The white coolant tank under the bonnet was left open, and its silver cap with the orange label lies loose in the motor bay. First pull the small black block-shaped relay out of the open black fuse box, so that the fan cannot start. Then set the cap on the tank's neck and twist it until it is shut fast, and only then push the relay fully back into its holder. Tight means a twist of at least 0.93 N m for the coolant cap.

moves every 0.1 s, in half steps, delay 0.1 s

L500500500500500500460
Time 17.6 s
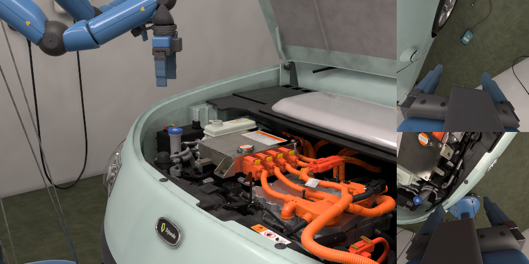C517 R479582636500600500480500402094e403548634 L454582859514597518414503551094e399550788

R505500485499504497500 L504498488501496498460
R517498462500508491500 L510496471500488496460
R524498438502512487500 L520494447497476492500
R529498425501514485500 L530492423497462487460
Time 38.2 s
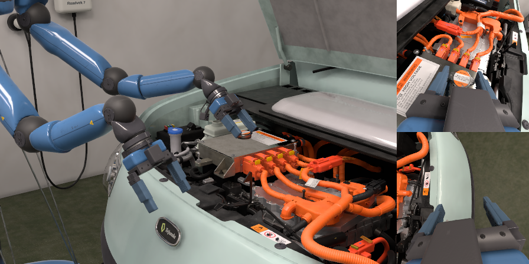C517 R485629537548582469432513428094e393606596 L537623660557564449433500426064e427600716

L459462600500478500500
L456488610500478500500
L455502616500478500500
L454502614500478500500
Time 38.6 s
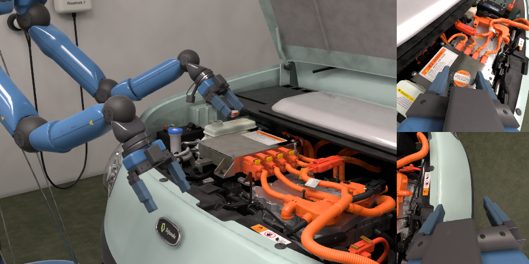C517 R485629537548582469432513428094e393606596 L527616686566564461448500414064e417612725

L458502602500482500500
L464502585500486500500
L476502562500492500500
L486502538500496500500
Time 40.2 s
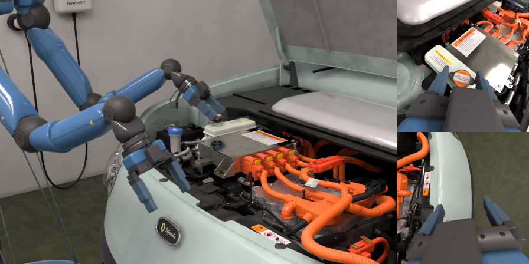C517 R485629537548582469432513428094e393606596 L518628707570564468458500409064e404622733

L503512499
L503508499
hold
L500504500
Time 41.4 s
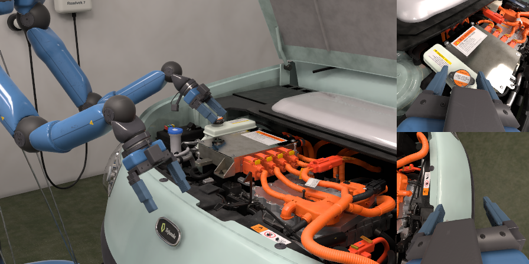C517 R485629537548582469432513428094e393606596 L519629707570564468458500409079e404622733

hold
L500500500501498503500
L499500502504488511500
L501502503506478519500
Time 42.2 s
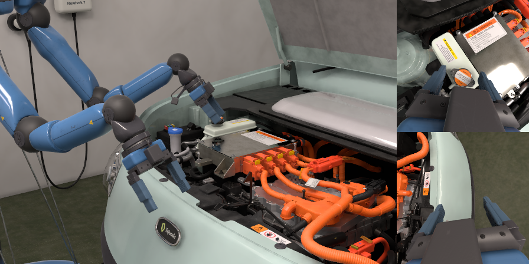C517 R485629537548582469432513428094e393606596 L519631709552585496493500400079e417613726

L494502504496446549500
L492502503492448547500
L492502498487450545500
L493502496485454539500
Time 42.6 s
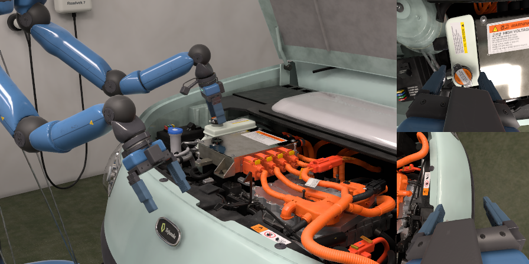C517 R485629537548582469432513428094e393606596 L517632709517598505534499406079e432596722

L495502497487464530500
L496502496490476520460
L496500498494490508460
L500498500497498501460
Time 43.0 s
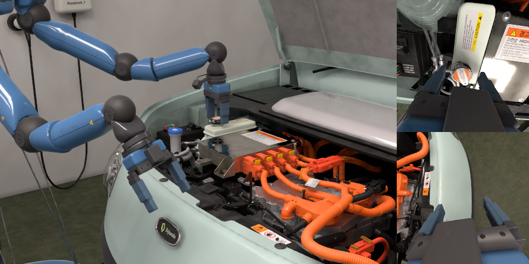C517 R485629537548582469432513428094e393606596 L516632708500600500551500414079e439585723

L500500500500500500500
L500500500500500500460
L500500500500500500460
L500500500500500500460
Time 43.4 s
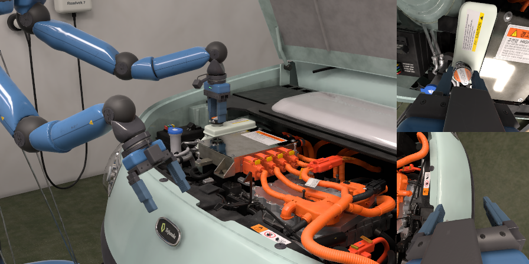C517 R485629537548582469432513428094e393606596 L516632708500600500552500414045e439585723

L500500500500500500490
L500500500500500500490
L500500500500500500490
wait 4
L500500500500516500500
L500500500500536500500
L500500500500562500500
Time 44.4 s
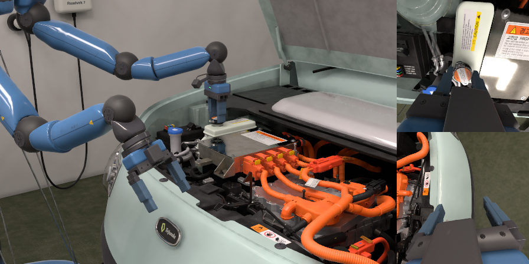C517 R485629537548582469432513428094e393606596 L516632708500600500540500408045e439585723

L500500500500584500500
L500500500500594500500
L500500500500596500500
L500500500500596500500
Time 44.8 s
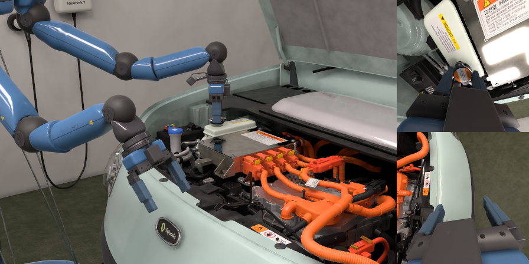C517 R485629537548582469432513428094e393606596 L516632708500600500473500404045e439585723

L500500500500596500500
L500500500500598500500
L500500500500598500500
L500500500500596500500
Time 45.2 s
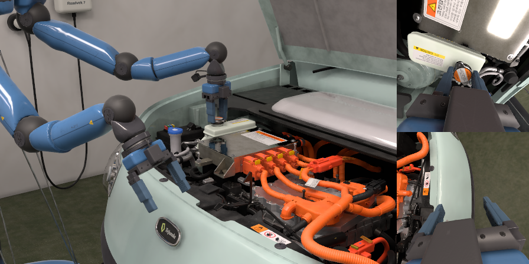C517 R485629537548582469432513428094e393606596 L516632708500600500415500448045e438585723

L500498500500594500500
L500498500500588500500
L500498500500580500500
L500498500500568500500
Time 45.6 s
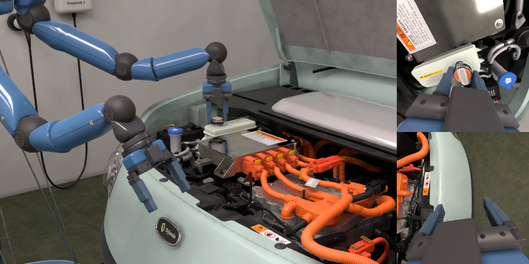C517 R485629537548582469432513428094e393606596 L516632708500600500401500511045e438586723

L500498500500560500500
L500498500500552500500
L500498500500542500500
L500498500500530500500
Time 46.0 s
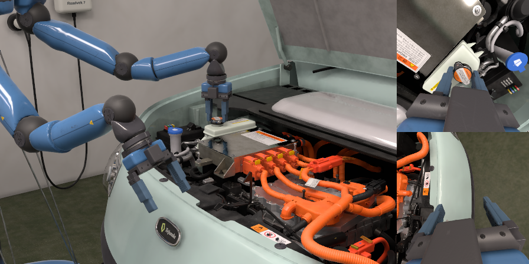C517 R485629537548582469432513428094e393606596 L516632708500600500410500543045e438585723

L500498500500520500500
L500498500500516500500
L500498500500516500500
L500498500500518500500
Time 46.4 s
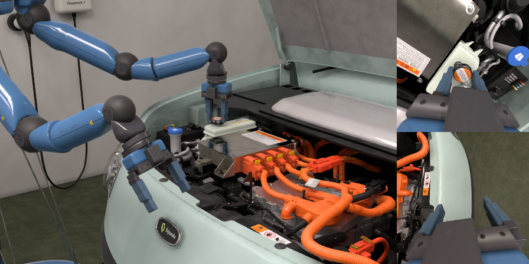C517 R485629537548582469432513428094e393606596 L516632708500600500413500549045e438585723

L500498500500516500500
L500498500500514500500
L500498500500514500500
L500498500500516500500
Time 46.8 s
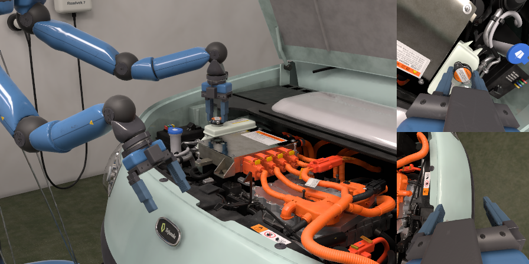C517 R485629537548582469432513428094e393606596 L516632708500600500415500552045e439585723

hold
L500498500500516500500
hold
hold
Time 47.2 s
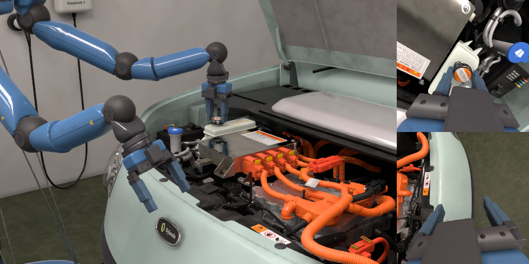C517 R485629537548582469432513428094e393606596 L516632708500600500415500553046e439585723

L500498500501502498500
L500498500501490498518
L501498498500488500500
hold
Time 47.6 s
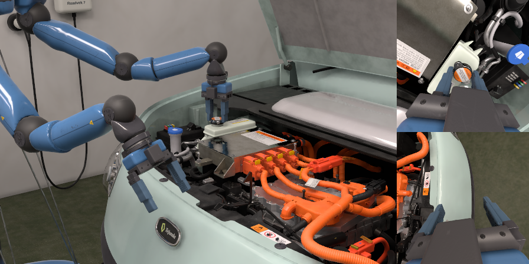C517 R485629537548582469432513428094e393606596 L516632708500600500413500549045e439585723

hold
hold
L497500501
L499498502500498500500
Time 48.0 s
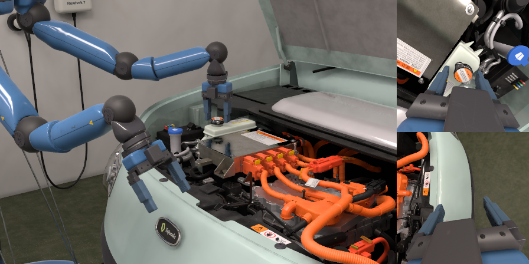C517 R485629537548582469432513428094e393606596 L516632708500600500413500549064e439585723

L498486504501488498500
L498472504502476496500
L498468504503450495500
L498468504504426493500
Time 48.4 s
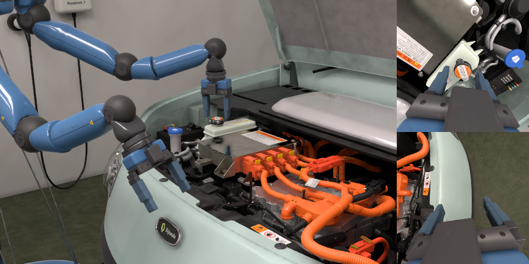C517 R485629537548582469432513428094e393606596 L516627709503600501404502529064e438586723

L497470505503414490500
L497474510502410487480
L496478513500408487500
L493482514498408486500
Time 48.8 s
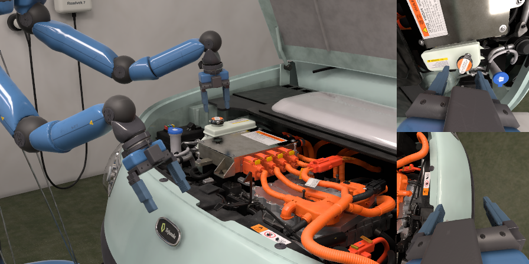C517 R485629537548582469432513428094e393606596 L516621711509599506408511462064e436589722

L489488517496408485500
L490492520495408484500
L489496521493410483500
L488500523492410480500
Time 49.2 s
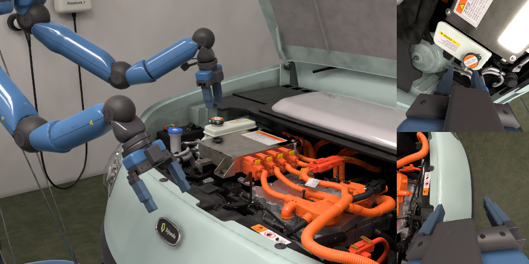C517 R485629537548582469432513428094e393606596 L514619715516598511456517412044e433594723

L486504524490410479500
L486504524488410479500
L485504526485410477500
L482506531485416477500
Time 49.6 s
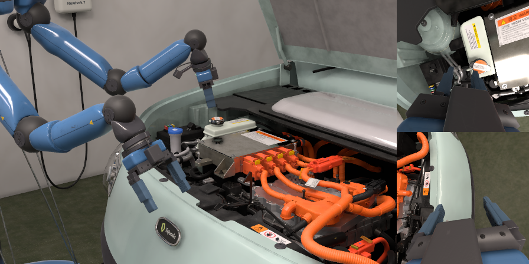C517 R485629537548582469432513428094e393606596 L511620720523596515525509404044e428602725

L467512553488440483500
L452520574493466492500
L441530587497484496500
L439538590
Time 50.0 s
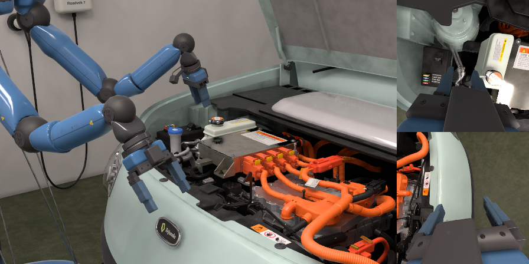C517 R485629537548582469432513428094e393606596 L500626738526595517555500416044e419612732

L449552575
L464558554
L477550533
L487534518
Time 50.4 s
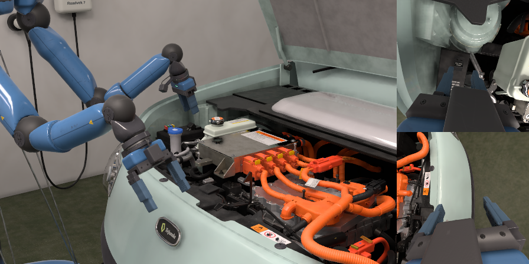C517 R485629537548582469432513428094e393606596 L493636749526595517555500416044e408620738

L494516508
hold
hold
L504510502496500507500
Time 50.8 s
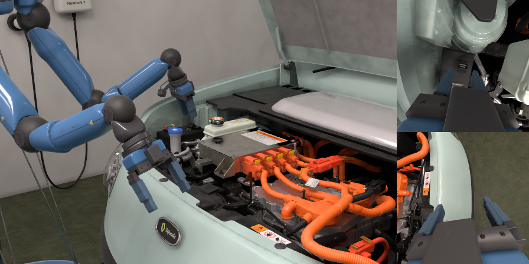C517 R485629537548582469432513428094e393606596 L492639750526595517555500416044e407621739

L505520503492500512500
L506526505487500518500
L506528505484500523500
L504526504484500523500
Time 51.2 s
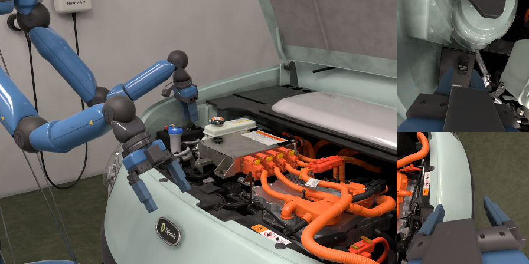C517 R485629537548582469432513428094e393606596 L494644751513599509555500416044e412617741

L504524502486500520500
L500522500490500515500
L498518499493500510500
L499510502496500504500
